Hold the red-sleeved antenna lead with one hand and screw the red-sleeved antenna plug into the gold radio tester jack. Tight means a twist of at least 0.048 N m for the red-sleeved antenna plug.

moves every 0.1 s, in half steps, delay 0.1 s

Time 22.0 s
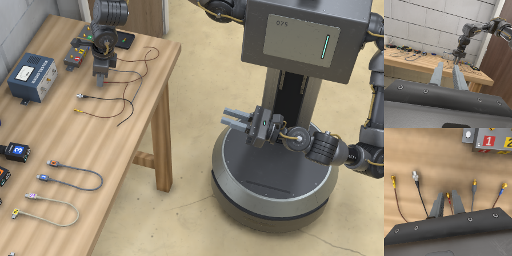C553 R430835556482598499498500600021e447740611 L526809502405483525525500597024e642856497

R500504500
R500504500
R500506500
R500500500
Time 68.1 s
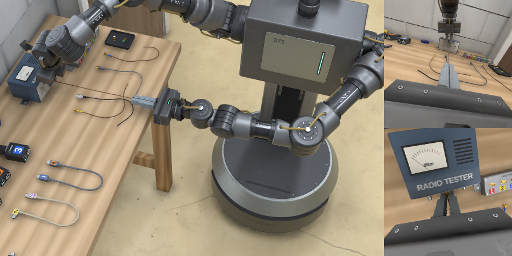C553 R394827549481596522527484595008e456749574 L458825530403501526526500597000e587826497

R498498499435500518497
R500498497439500516500e479556679
R500498497442500516497e498554651
R501498496439502516497e514548638 L501500498
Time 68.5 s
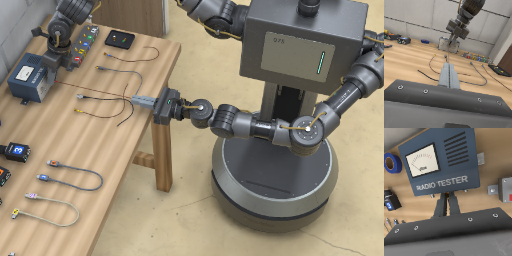C553 R393827548468592478526531592008e449755615 L458825530403501526526500597000e587825497

R501496496439502516507e525542621
R503498497453500512500e522530585
R503498500476500506500 L500500500
R504498498510500498500e493498486
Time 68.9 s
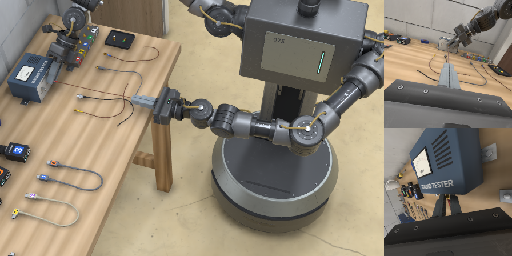C553 R393827548459572444520567572015e453764639 L458825530403501526526501597000e587826497

R504500498537500490500e477486438
R503502500553502484500e471474399
R502502501557502483500e476464377
R503502503560500482500e490452360
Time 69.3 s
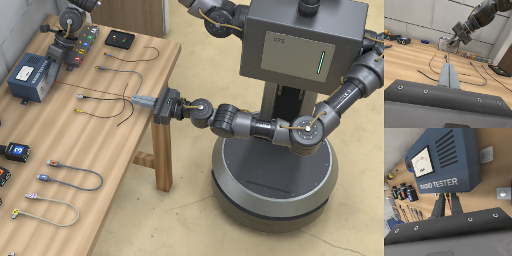C553 R393827548463583459524551583015e450761629 L458825530403501526526500597000e587826497

R503500503557500483500
R503500503558500484500
R503500503562500482500
R503502503565500482493
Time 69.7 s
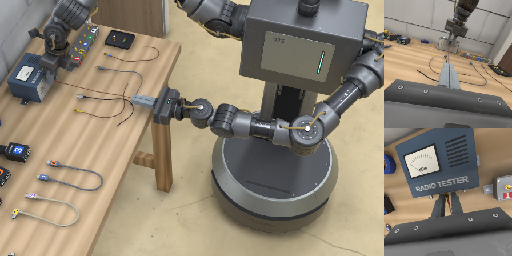C553 R393827549474597497528510596015e450751598 L458825530403501526526500597000e587825497

R504502498549500486500
R503502497524500494500
R500500503486500504497
R497500503454500514500e472470653 L502498504
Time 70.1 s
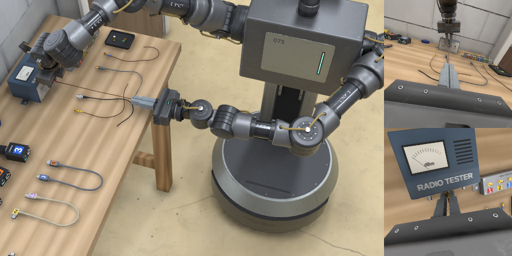C553 R394827549484594530527475593008e456752565 L458825529403501526526500597000e587825497

R497500500438500518497
R498498499438500518500
R498498499440500518497e473548682
R500498497442500516500e489554664 L501500498
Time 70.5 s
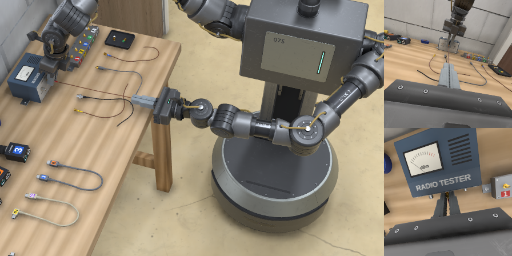C553 R393827548473596494527514595008e450751601 L458825530403501526526501597000e587826497

R500498497439500516500e505552646
R500498497440500515497e519546629
R501498496446502514500e524536604
R503498497464502509500
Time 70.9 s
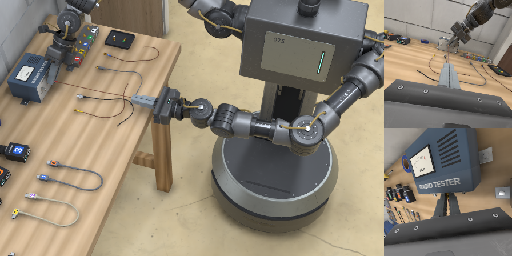C553 R393827547462581455522555580008e451762632 L458825530403501526526501597000e587826497

R503498500
hold
R503500500500500500500
hold
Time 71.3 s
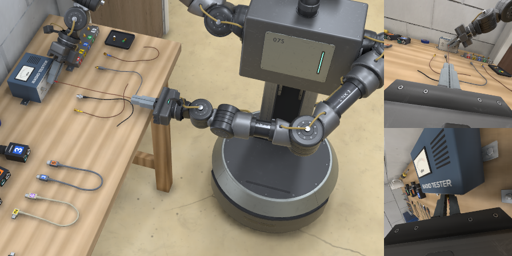C553 R393827547458571443520568570008e453765640 L458825530403501526526500597000e587826497

hold
hold
R503500500500500500507
R503500500503500500500
R502500501521500494500
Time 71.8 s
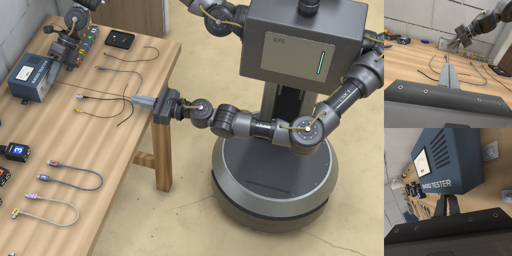C553 R393827547458571443520569570008e453765640 L458825530403501526526500597000e587826497

R500500503544500488500e488456419
R502500501555500484500e483452388
R503500500558500484500e484456371
R502500504560500482500e494456353
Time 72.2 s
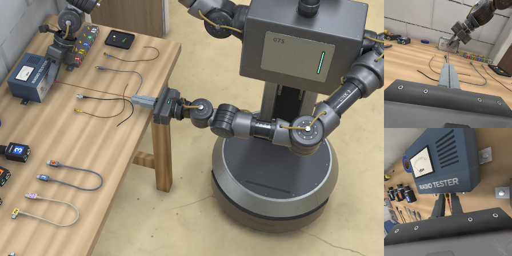C553 R393827548464585463524547585015e451758626 L458825530403501526526500597000e587826497

R503502505560500482500
R503502503562500482500
R503500503565500482500
R503500500558500484494
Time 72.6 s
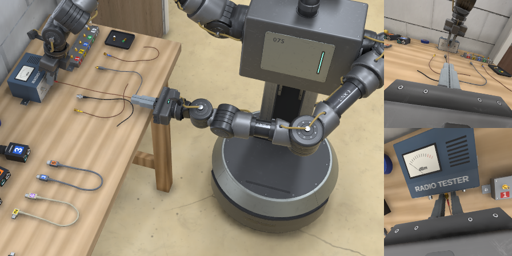C553 R393827549476597503528504596015e452749593 L458825530403501526526500597000e587826497

R501502498537500490500
R500500503507500498494
R499500504471500509497
R497500503445500516500
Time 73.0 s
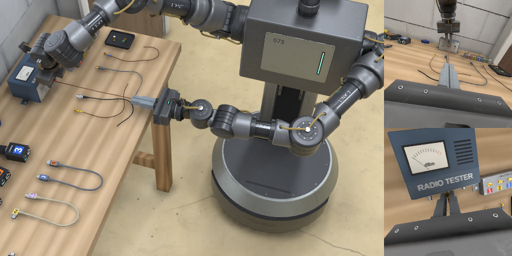C553 R394827549483594529527476593008e457752566 L458825530403501526526500597000e587826497

R497500500435500518497
R498498499438500518497
R500498497440502518497e480554675
R501498496442502516497e498552653 L501500498
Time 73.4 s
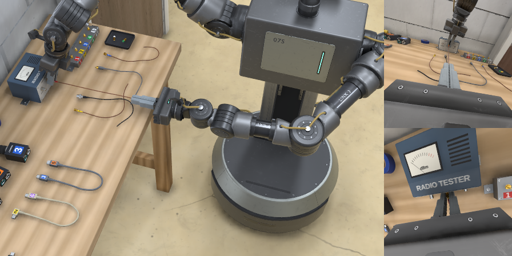C553 R393827548471595489527519594008e450752605 L458825530403501526526500597000e587826497

R501498496439500516497e512548637
R501498496439500516500e522544622
R503498497453500512507e523532588 L500500500
R504498498474500506500
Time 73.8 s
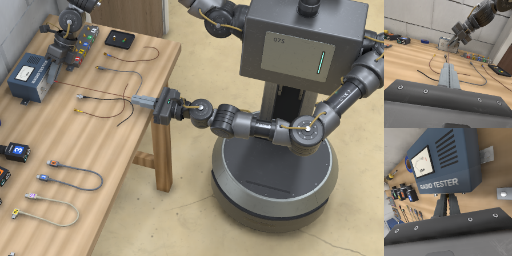C553 R393827547460578451522560577008e451763635 L458825530403501526526500597000e587826497

R503500500504500498500
R503500500532500490500e487470441
R503500500551500486500e482454401
R503502500558502484500e482454377
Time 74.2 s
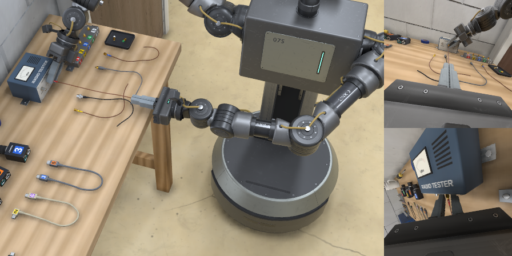C553 R393827548460577450522561576015e452762635 L458825530403501526526501597000e587826497

R503502503560502482500e487456358 L501500498
R503502505560500482500
R505502504562500482500
R503500503565500482500
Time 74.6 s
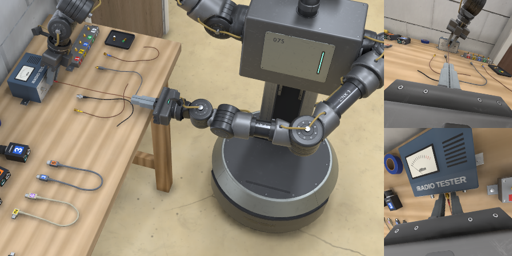C553 R393827549471595486527522594015e450752608 L458825530403501526526500597000e587826497

R503502503565500482493
R501502498549500486500 L500500500
R501502498
R499500504486500504496
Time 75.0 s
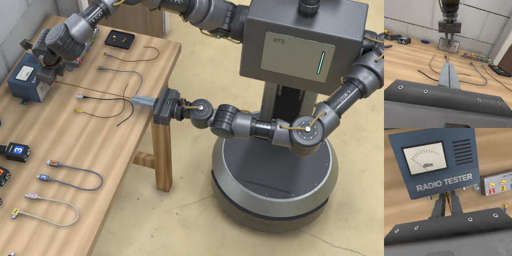C553 R394827549483595528527477594009e457751567 L458825529403501526526500597000e587826497

R499500502456500512500
R497500500440500518500
R498498499436500519497
R498498499438500518500e477542691
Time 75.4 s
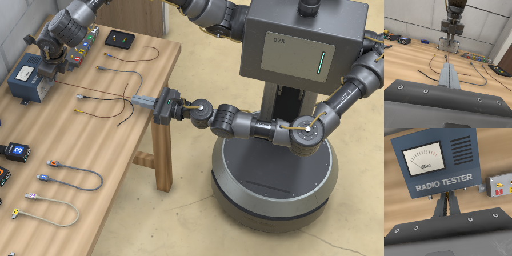C553 R393827548476597506528501596008e452749590 L458825530403501526526500597000e587826497

R500498497439500516500e493548665
R500498497439500516500e507548646
R501496496439500516500e520544630 L501500498
R503496497446500514497e524534602
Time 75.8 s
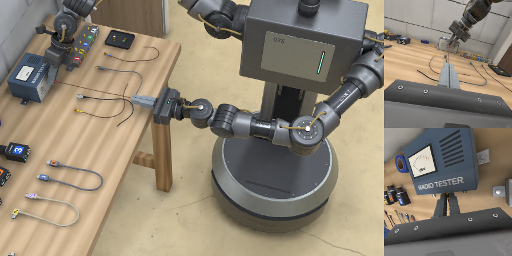C553 R393827548464586463524547585008e450758626 L458825530403501526526500597000e587826497

R503498500467502508500
R503498500
hold
hold
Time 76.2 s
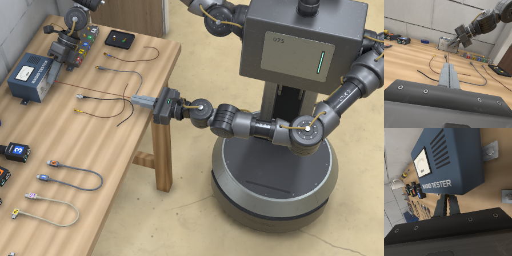C553 R393827547458571443520569570008e453764640 L458825530403501526526500597000e587825497

R503498500499500502507
R503498500500498500500
R502500501521498494500
R502500504544500488500
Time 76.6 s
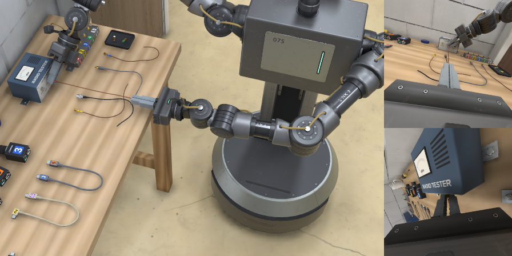C553 R393827547458571443520569570008e453764640 L458825530403501526526500597000e587825497

R502500501558502484500e488442382
R503502500561500484500e488454363
R502502504562500482500e493462347
R502502507564500481500
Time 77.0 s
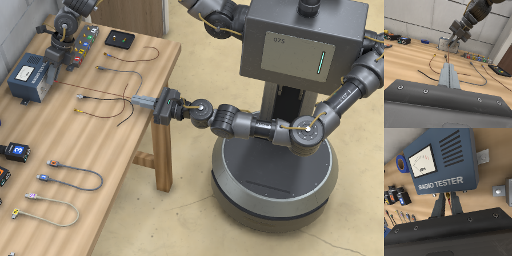C553 R393827548466590472525537589015e451753618 L458825530403501526526500597000e587826497

R503500503567502480500
R503500503567502480500
R504502498554500486493
R503502500531498492500
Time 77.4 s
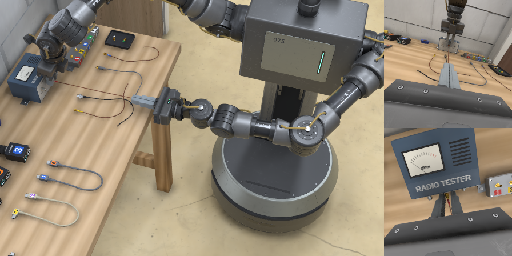C553 R393827549480596517528489595015e455748578 L458825530403501526526500597000e587826497

R500500506499500502500
R497500503465500510497
R499500502442500516500
R497498500435500518497
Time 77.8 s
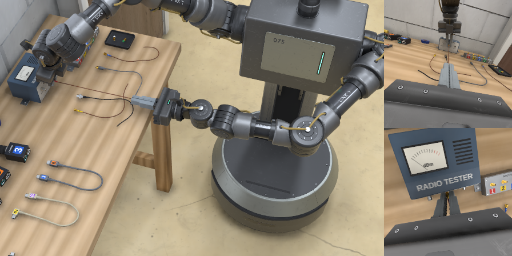C553 R393827549480596520528486595008e455749575 L458825529403501526526500597000e587826497

R498498499438500518500
R500498497440502518500e484554673
R500498497439500516500e501552653
R501496496438500518497e515548639
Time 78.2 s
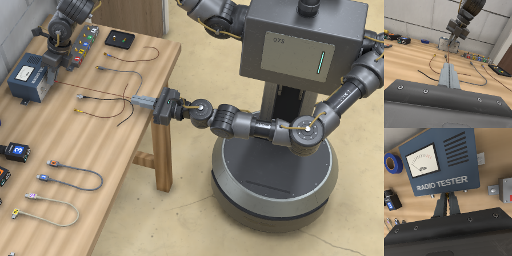C553 R393827548468592477526532591008e449755615 L458825530403501526526500597000e587826497

R501496496442500516507e525540616
R501498498458500509500e521524573
hold
R503500500517502496500e495486475
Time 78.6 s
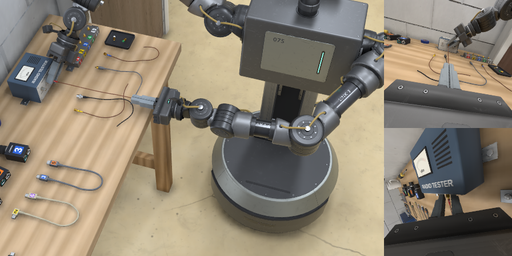C553 R393827547459571444520568571015e453763639 L458825530403501526526501597000e587826497

R503500503543500489500
R502502501557500486500e488440385
R502500501561500484500e489444362
R503502503562502482500e492458346
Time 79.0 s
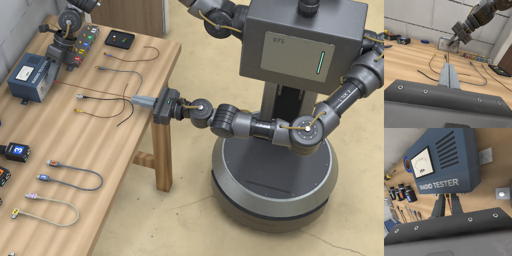C553 R393827548463585462524548584015e452756626 L458825530403501526526500597000e587826497

R503502505564502481500
R503502505567500480500
R503500503567500480500
R503500500558500484493
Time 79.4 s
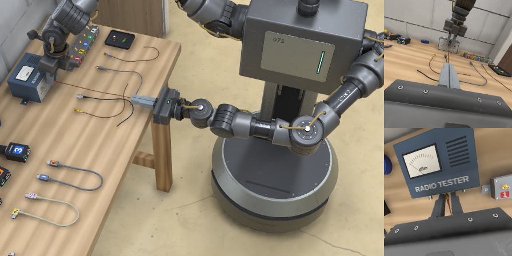C553 R393827549476597504528503596015e453747591 L458825530403501526526500597000e587825497

R503502497535500490500 L500500500
R500502503503500500500
R499498504467500508495
R499498502443500517500
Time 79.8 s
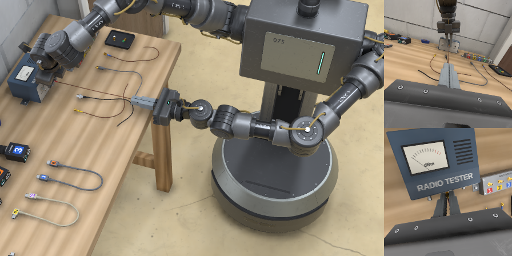C553 R394827549483594529527476593008e457751566 L458825530403501526526500597000e587825497

R497498500436500519500
R498498499436500519497
R500496497439500516500e480556678
R500496497439500516497e498554653
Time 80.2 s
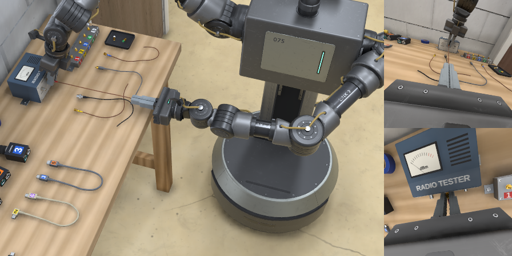C553 R393827548471595488527520594008e450751606 L458825530403501526526500597000e587825497

R500496497439500516497e514548638
R501496496439500516500e522542622
R503496497456502512500e521528581
R503498500479502506497
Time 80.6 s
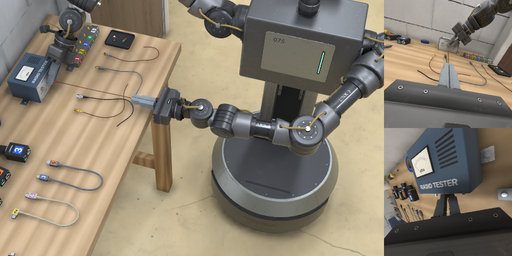C553 R393827547460577450521561576008e452762635 L458825530403501526526500597000e587825497

hold
hold
hold
R503498500498500499507
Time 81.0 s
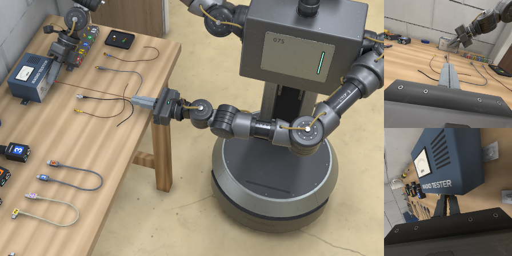C553 R393827547458571443520568570008e453764640 L458825530403501526526500597000e587826497

R503498500501500498500
R503500503521500494500e493482465
R502500504544500488500
R502500501557500486500e489438380
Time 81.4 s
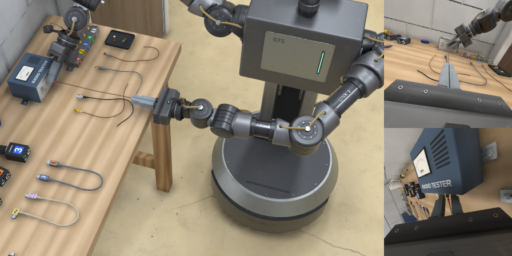C553 R393827548459574447521565573015e453762637 L458825530403501526526501597000e587826497

R501500498561500484500e490446360
R502502501562500482500e493460344
R502502504564502481500
R505502504565500482500
